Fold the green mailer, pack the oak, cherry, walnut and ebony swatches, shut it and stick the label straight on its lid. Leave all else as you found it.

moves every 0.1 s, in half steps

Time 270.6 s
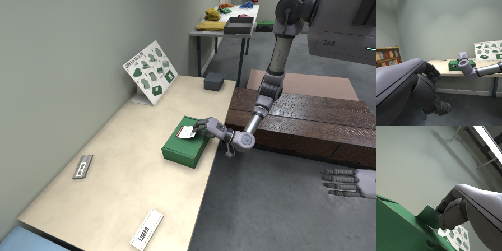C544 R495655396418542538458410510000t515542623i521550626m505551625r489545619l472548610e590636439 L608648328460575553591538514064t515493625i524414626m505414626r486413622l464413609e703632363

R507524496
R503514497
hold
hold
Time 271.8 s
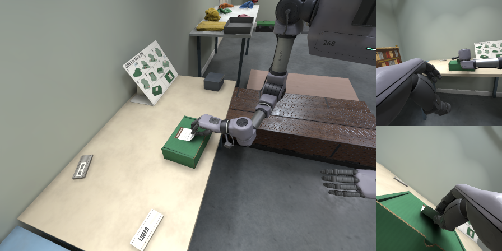C544 R494657396444579527426438526000t515539623i521553626m505553625r489547619l471550609e593636438 L608648328460575553591538514064t515493625i524414626m505414626r486413622l464413609e703632363

R489498506475500446500t500490501i501511500m500509500r499511501l497514501
R487502507476500448500t500485501i501513500m500512500r499515502l497515500
R486502506476500448500t500482500i501512499m500512500r499517502l497515500
R487504504479500453500t500484500r499511501l498508499
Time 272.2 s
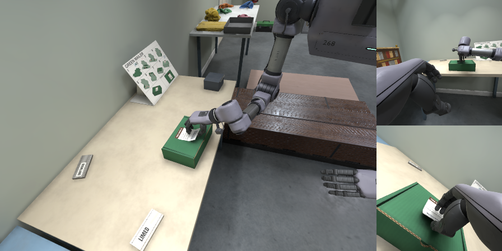C544 R493658396477597510409475534030t515521624i522567625m505567625r488565622l468567610e585635438 L608648328460575553591538514064t515493625i524414626m505414626r486413622l464413609e703632363

R490504501482500459500t499489500r499507500
R493506501486500466500
R494504503489500475500t499498500l500501500
R497502503493500484500t500501500
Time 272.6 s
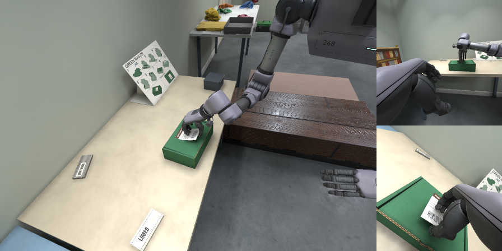C544 R492659396499600500406499535039t515514624i522569625m505569625r487569621l467570609e574634441 L608648328460575553591538514064t515493625i524414626m505414626r486413622l464413609e703632363

Rt500503500
Rt500504500
R500502500t499505500
Rt499505500
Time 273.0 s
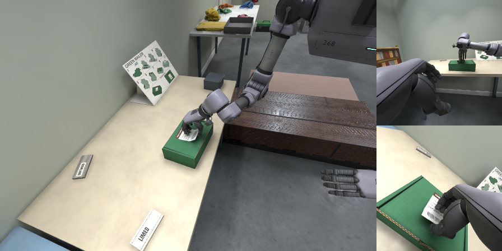C544 R492659396500600500406500535034t515519624i522569625m505569625r487569621l467570609e573633441 L608648328460575553591538514064t515493625i524414626m505414626r486413622l464413609e703632363

Rt499504500
Rt500503500
hold
hold
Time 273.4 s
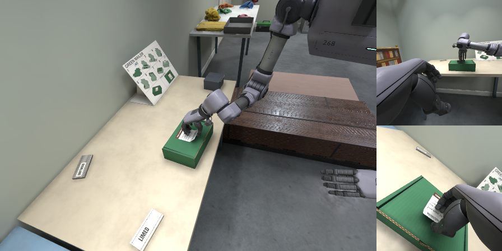C544 R492659396500600500406500535031t515523624i522569625m505569625r487569621l467570609e573633441 L608648328460575553591538514064t515493625i524414626m505414626r486413622l464413609e703632363

Rt500501501
R500500500500502500500
R499500501497506497500
R496502501496510493500
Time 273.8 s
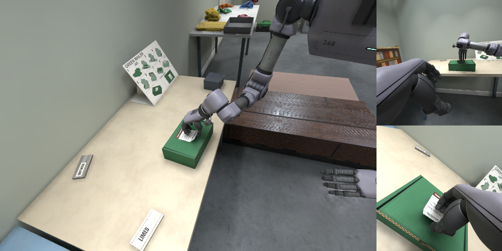C544 R492659397502600499407502538031t514522625i522569625m505569625r487569621l467570609e572633441 L608648328460575553591538514064t515493625i524414626m505414626r486413622l464413609e703632363

R494504503493508484500
R494506503490502479500
R494506506490500482500
R497508506494500489500t501502499
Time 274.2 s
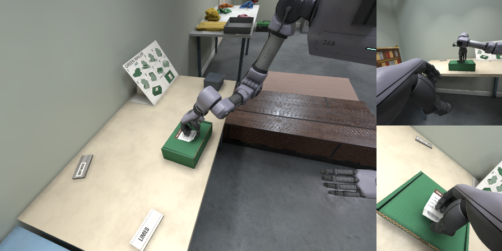C544 R491660397514599492409516539032t515522625i522569625m505569625r487569621l467570609e566632444 L608648328460575553591538514064t515493625i524414626m505414626r486413622l464413609e703632363

R500506503497500494500
Ri500500501
Rt500503499i500501500r500499500l500499500
Rt500507499i500499500m500499500r500496500l501495500
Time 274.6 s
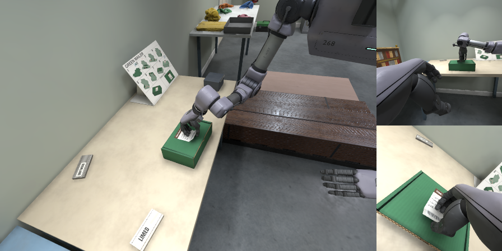C544 R491660397515599492410517539029t515524624i522568625m505569625r487569621l467569609e565631445 L608648328460575553591538514064t515493625i524414626m505414626r486413622l464413609e703632363

Rt501508499r500496500l501496500
R506504500t500502500i500503500m500503500r500501501l500502501
R506504500t500492501i501509501m500509501r499510501l498510501
R507504499t500486501i501513501m500511501r499515500l497512500
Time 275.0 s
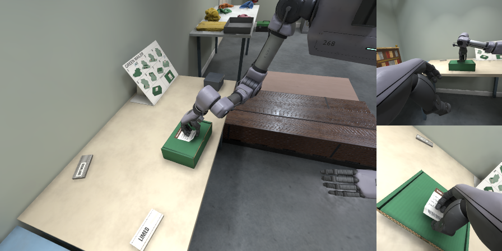C544 R492660397515599492410517539029t515526624i522569625m505571624r487573622l466573610e565631445 L608648328460575553591538514064t515493625i524414626m505414626r486413622l464413609e703632363

R508502497t500484501i501514501m500513501l498511499
R510502496t499483500i501515501m500513501
R508504497t500494499i501513500m500511500
R506504497t500500499i501511500m500509500
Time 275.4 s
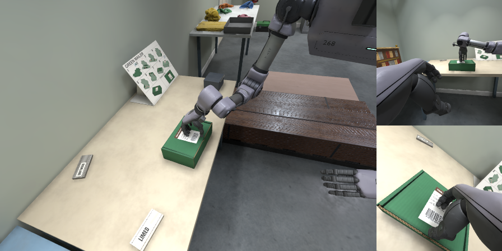C544 R493660396515599492410517539055t515510624i524580625m505582625r486581622l465582609e567632444 L608648328460575553591538514064t515493625i524414626m505414626r486413622l464413609e703632363

R506506500t500502500i501510500
R506506500m500504501
R506502500
R503494500500494500500m500501501
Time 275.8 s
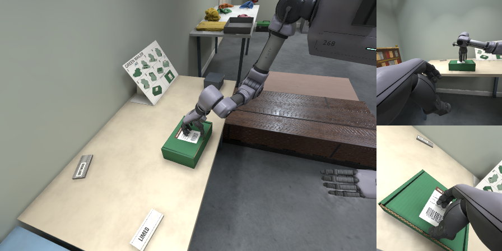C544 R494659396515599492409517539059t515512624i524587625m505586625r486581622l465582609e568632443 L608648328460575553591538514064t515493625i524414626m505414626r486413622l464413609e703632363

R499486504503490503500i500503500m500500501
R486480508506492508500i500496500m500497500
R475484511507498516500i499494500m500496500
R472500511508500517500i499494500m500496500
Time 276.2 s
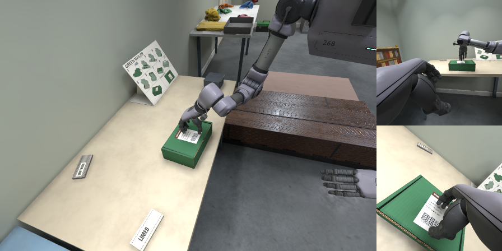C544 R490656398507600496407508535056t515512624i524584625m505583625r486581622l465582609e567632444 L608648328460575553591538514064t515493625i524414626m505414626r486413622l464413609e703632363

R476516513508500517500
R486524508506500514500
R494524503504500510500
R499516499
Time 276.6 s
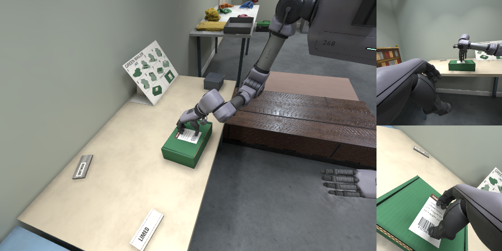C544 R487661400499600501407499535054t515512624i524582625m505581625r486581622l465582609e569633445 L608648328460575553591538514064t515493625i524414626m505414626r486413622l464413609e703632363

R499510499
hold
hold
Rm500502500
Rt500496500i500504500m500506500r500504500l499504500
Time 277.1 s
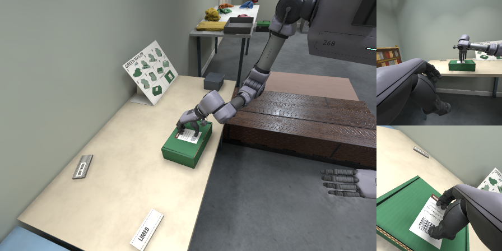C544 R487661399498600501407498536054t515512624i524581625m505580625r486581622l465582609e570633444 L608648328460575553591538514064t515493625i524414626m505414626r486413622l464413609e703632363

Rt500493500i501509500m500511500r499507500l499505501
Rt500490500i501514500m500515500r499510500l499506500
R501504501t500489500i502518500m500518500r499511500l499506499
Rt500490500i502516498m500518499r499510500l498509497
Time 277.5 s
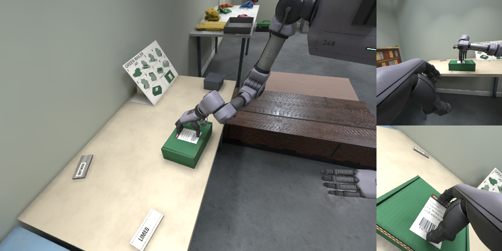C544 R487661399498600501407498535082t515500624i525599625m505596625r485594622l463590609e570633444 L608648328460575553591538514064t515493625i524414626m505414626r486413622l464413609e703632363

Ri500505500m500515500
Ri500497501
hold
Rm500501500
Rt500503501m500500501
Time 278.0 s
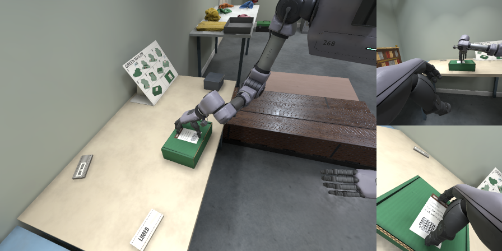C544 R487661399498600501407498535093t515495624i525599626m505607624r485598622l462595607e570633444 L608648328460575553591538514064t515493625i524414626m505414626r486413622l464413609e703632363

Rt500512501i500494501m500495501
Rt501521502i499490502m500492502
Rt501524500i499488501m500491501
Rt501517500i499491501r500498500l500501500
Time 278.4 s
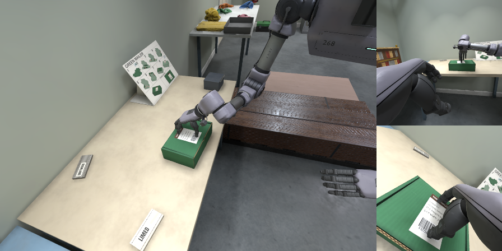C544 R487661400498600501407498535071t515511626i525591627m505603626r485598622l462595607e570633445 L607648328460575553591538514064t515493625i524414626m505414626r486413622l464413609e703632363

Rt501506500i500495500m500494500r500499500l500501499
Rt500495500i500501500m500494500r500501500
Rt500490500i500503500m500496500r500501500
Rt500487500i501505499m500499500l500501500
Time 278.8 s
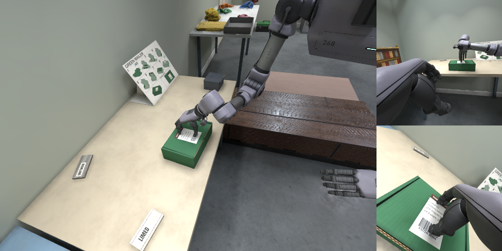C544 R487661399498600501406498535063t515514626i524589627m505596626r485598622l462596606e570633445 L608648328460575553591538514064t515493625i524414626m505414626r486413622l464413609e703632363

R503498500t500489500i501506499
R501488501t500488498i501508498m500501499r500499500l501498501
R504466501t500490498m500502500r500501500l500499500
R508444503r500501500
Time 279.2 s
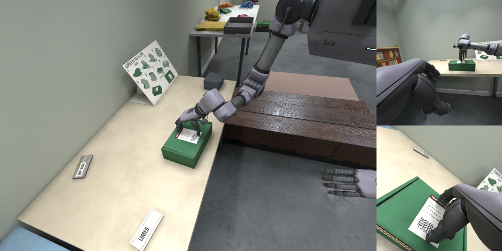C544 R488658400499600501406498535083t515499625i525597625m505597625r485598622l462595607e569633444 L608648328460575553591538514064t515493625i524414626m505414626r486413622l464413609e703632363

R520432506i500501500l500501500
R535428510t500499500l500501500
R551432517
R559444523r500499500
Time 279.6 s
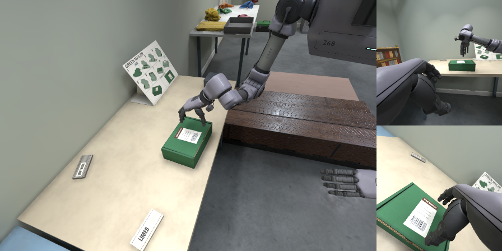C544 R494643402498600501407498535087t515496624i525598625m505598625r485599622l462596606e570633444 L608648328460575553591538514064t515493625i524414626m505414626r486413622l464413609e703632363

R559460525
R555472521500500500500
R537486514
R518494504
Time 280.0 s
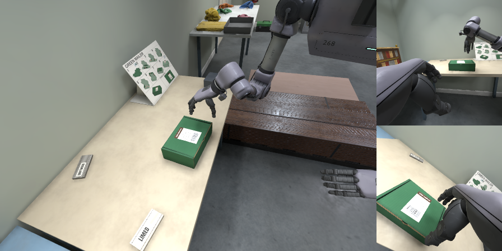C544 R505637406498600500406498535087t515496624i525598625m505598625r485598622l462596606e577634444 L608648328460575553591538514064t515493625i524414626m505414626r486413622l464413609e703632363

hold
hold
hold
hold
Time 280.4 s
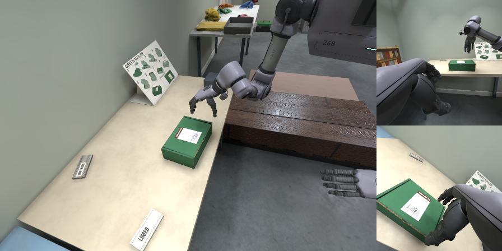C544 R506636406498600501407498535087t515496624i525598625m505598625r485598622l462596606e578634444 L608648328460575553591538514064t515493625i524414626m505414626r486413622l464413609e703632363

hold
hold
hold
hold
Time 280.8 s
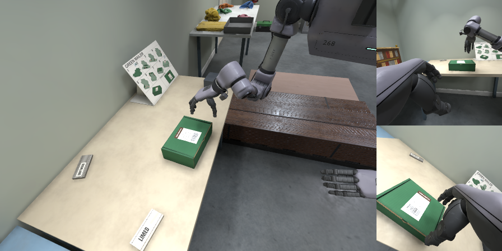C544 R506636406498600501407498535087t515496624i525598625m505598625r485598622l462596606e578634444 L608648328460575553591538514064t515493625i524414626m505414626r486413622l464413609e703632363

hold
hold
hold
hold
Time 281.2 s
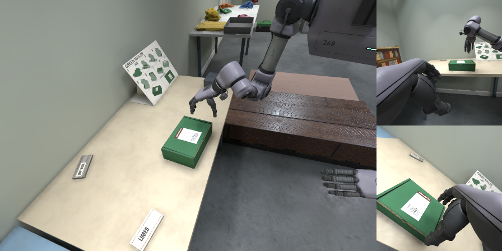C544 R506636406498600501407498535087t515496624i525598625m505598625r485598622l462596606e578634444 L608648328460575553591538514064t515493625i524414626m505414626r486413622l464413609e703632363

done
